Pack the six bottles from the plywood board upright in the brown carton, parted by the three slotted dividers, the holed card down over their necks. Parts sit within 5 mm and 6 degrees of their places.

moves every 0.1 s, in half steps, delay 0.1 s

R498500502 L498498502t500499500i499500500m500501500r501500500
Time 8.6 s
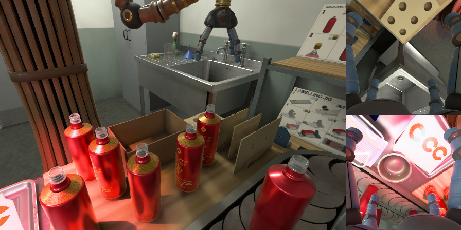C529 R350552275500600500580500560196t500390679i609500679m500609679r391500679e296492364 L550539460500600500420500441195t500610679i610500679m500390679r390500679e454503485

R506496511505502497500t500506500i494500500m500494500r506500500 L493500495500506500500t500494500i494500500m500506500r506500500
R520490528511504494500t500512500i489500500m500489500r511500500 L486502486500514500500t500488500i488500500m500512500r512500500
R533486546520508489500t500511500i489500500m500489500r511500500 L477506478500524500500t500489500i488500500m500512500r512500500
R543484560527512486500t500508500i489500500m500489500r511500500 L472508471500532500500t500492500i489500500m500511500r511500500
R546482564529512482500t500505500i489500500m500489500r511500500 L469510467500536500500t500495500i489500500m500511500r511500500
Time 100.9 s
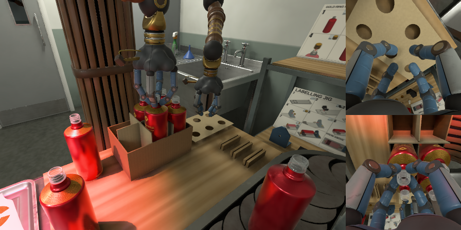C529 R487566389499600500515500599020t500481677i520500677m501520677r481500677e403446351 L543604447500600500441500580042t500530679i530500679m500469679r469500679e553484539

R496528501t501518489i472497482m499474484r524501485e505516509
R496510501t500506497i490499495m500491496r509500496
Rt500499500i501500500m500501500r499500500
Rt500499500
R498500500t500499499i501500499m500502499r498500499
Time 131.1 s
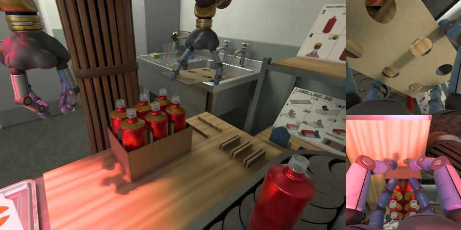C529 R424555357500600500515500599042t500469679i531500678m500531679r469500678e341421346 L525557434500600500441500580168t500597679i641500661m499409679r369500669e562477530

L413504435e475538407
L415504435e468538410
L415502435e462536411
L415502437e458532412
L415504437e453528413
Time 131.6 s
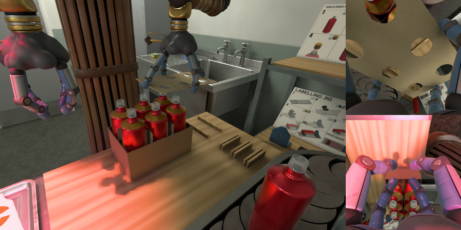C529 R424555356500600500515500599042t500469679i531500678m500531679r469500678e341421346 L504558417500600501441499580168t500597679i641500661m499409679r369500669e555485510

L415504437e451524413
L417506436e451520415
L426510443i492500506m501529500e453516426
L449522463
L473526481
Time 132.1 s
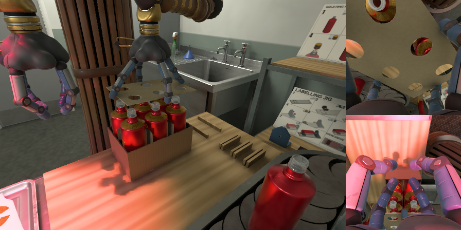C529 R424555356500600500515500599042t500469679i531500678m500531679r469500678e341421346 L482560400500600501441499580168t500597679i641500661m499409679r369500669e542492487

L491516494
hold
hold
hold
hold
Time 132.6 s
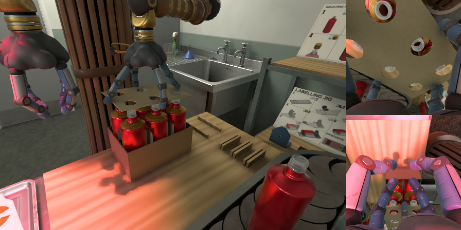C529 R424555357500600500515500599042t500469679i531500678m500531679r469500678e341421346 L480563399500600500441500581168t500597679i642500661m499409679r369500669e538493485

hold
L504500503
hold
hold
hold
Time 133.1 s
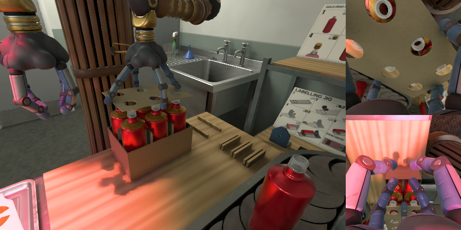C529 R424555356500600500515500599042t500469679i531500678m500531679r469500678e341421346 L480564399500600500441500581168t500597679i642500661m499409679r369500669e539493485

L502502500503500496500
L500506498505500495500
L501508496507500495500
L500512498505500495500
L500516500503500496500
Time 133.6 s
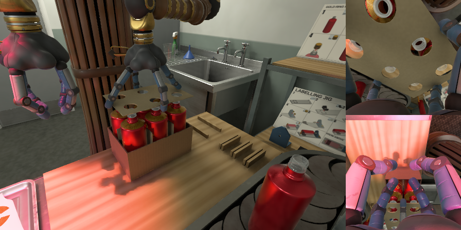C529 R424555356500600500515500599042t500469679i531500678m500531679r469500678e341421346 L481565398504600504441499580168t500597679i642500661m499409679r369500669e537493481

L502522502
L501524504
L499524504
L500522502
L499522504e497498495
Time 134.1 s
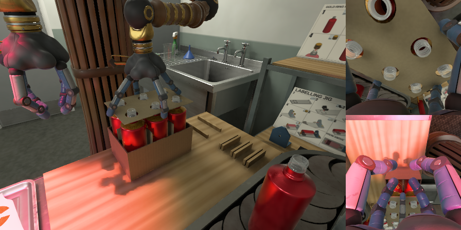C529 R424555356500600500515500599042t500469679i531500678m500531679r469500678e341421346 L481572398505600505441499580168t500597679i642500661m499409679r369500669e535494481

L499524504
L500522502t500484502i495500504m501522501r499500500
L499512504t500495501i498500502m500507501
Lt500501500i499500500m500499500
Lt500501500i499500501
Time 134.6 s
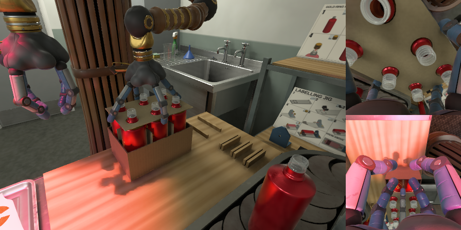C529 R423555356500600500515500599042t500469679i531500678m500531679r469500678e341421346 L481577398505600505441499580170t500597679i643500660m500408679r368500669e534494481

L502500502t500502500i499500501m500499500r501500500
Lt500502500m500499500
Lt500504500i499500501m500494501r497500498
Lt500507500i501500499m500489500r493500495
Lt500504500i502500499m500492500r487500489
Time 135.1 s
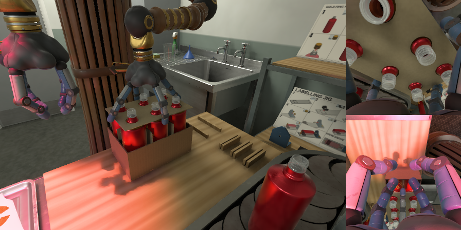C529 R424555356500600500515500599042t500469679i531500678m500531679r469500678e341421346 L481577398505600505441499580181t500603679i643500660m500402679r369500669e534494481

Lt500501500i502500498r490500492
Lt500498500r494500495
Li501500499r495500496
Lr495500496
hold
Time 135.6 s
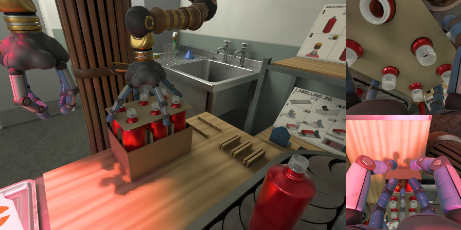C529 R424555356500600500515500599042t500469679i531500678m500531679r469500678e341421346 L481577398505600505441499580189t500604679i646500657m500396679r360500663e534494481

Lr495500495
hold
Lr496500497
L500496502t500503500m500497500r497500497
L500476502t500506500m500494500r496500497
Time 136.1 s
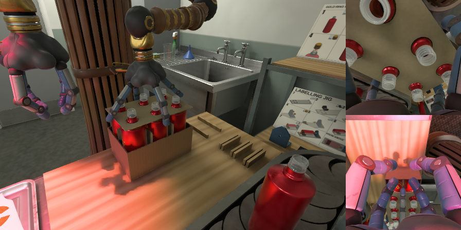C529 R424555356500600500515500599042t500469679i531500678m500531679r469500678e341421346 L481577398505600505441499580190t500605679i646500657m500395679r356500659e534494481

L499454504
L501430504t500502500e518484489
L503412505e523480485
L518408513e527480496
L532418526e533482511
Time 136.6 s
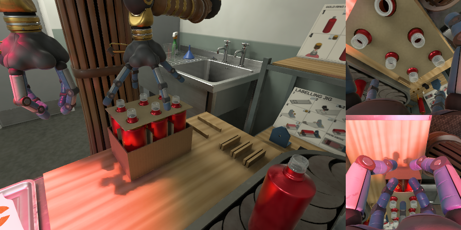C529 R423555356500600500515500599042t500469679i531500678m500531679r469500678e341421346 L481560398505600504441499581195t500610679i646500657m500390679r355500658e538491480

L554440541e541482535
L570460554e562466545
L575472559e573452548
L574476557e560460552
L559482546e539476547
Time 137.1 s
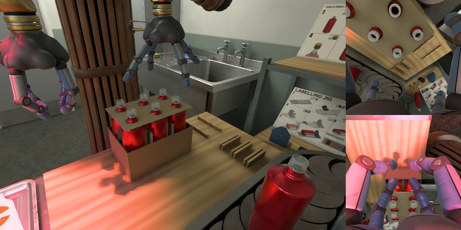C529 R424555356500600500515500599042t500469679i531500678m500531679r469500678e341421346 L500546411505600504441500581195t500610679i646500657m500390679r355500658e555482494

L539488533
L519494517
hold
hold
hold
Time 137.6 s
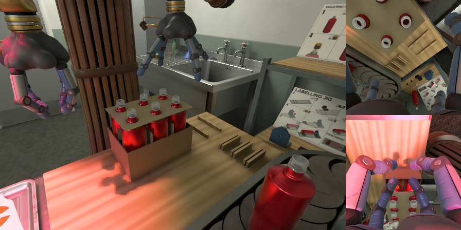C529 R424555356500600500515500599042t500469679i531500678m500531679r469500678e341421346 L505544415505600505441499580195t500610679i646500657m500390679r355500658e558480499

hold
hold
hold
hold
hold
hold
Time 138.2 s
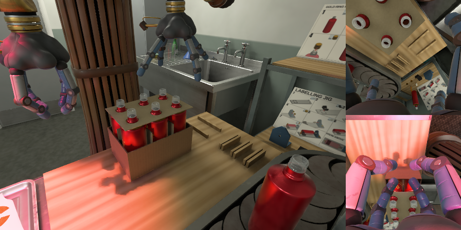C529 R424555357500600500515500599042t500469679i531500678m500531679r469500678e341421346 L505544415505600505441499580195t500610679i646500657m500390679r355500658e558480499

hold
hold
hold
hold
hold
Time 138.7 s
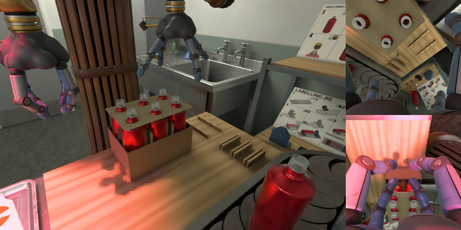C529 R424555356500600500515500599042t500469679i531500678m500531679r469500678e341421346 L505544415505600505441499580195t500610679i646500657m500390679r355500658e558480499

done
